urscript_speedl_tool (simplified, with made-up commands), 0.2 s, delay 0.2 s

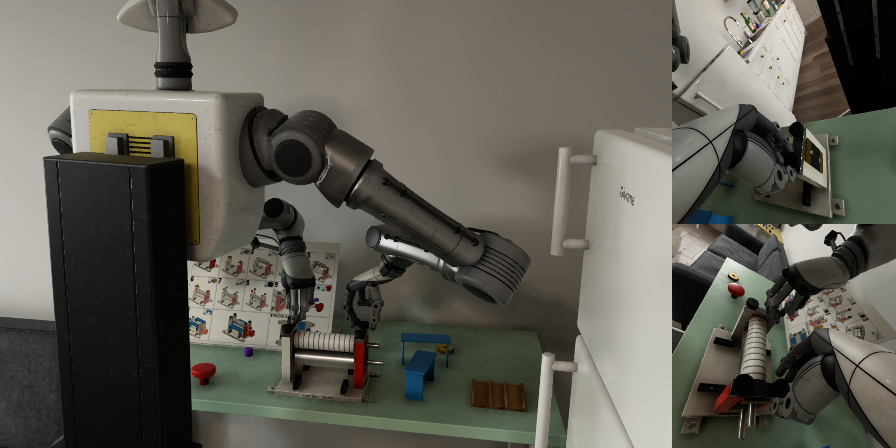R 70 558 1487, 1 100 0, -80 1 60, 30, tips 15 27 134, 25 74 135, 6 74 135, -11 44 71. L -91 555 1521, 1 100 0, -36 0 93, 12, tips 16 -35 134, 26 -68 135, 7 -60 132, -11 -46 60. Base. Camera 707, 0 21 98, 100 -1 0

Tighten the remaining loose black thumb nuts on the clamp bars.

right: speedl(in_tool([0.002, 0.004, -0.003, -0.01, -0.01, -1.39]), a=5)
right: rq_move(180)
right: set_thumb([0.000, 0.000, 0.000])
right: set_index([0.000, 0.000, 0.000])
right: set_middle([0.000, 0.000, 0.000])
right: set_ring([0.000, 0.000, 0.000])
left: speedl(in_tool([-0.001, 0.002, 0.001, 0.00, 0.00, 0.00]), a=5)
left: rq_move(255)
left: set_thumb([0.000, 0.000, 0.000])
left: set_index([0.000, 0.000, 0.000])
left: set_middle([0.000, 0.000, 0.000])
left: set_ring([0.000, 0.000, 0.000])
set_base([0.000, 0.000, 0.00])
